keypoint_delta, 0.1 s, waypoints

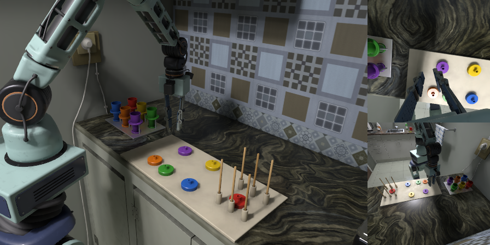R -28 447 972, 0 100 2, 91 1 -42, 30. Base. Camera 560, 1 42 91, 100 -2 0

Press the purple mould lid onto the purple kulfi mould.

R541526466499500498497500494 B501500500
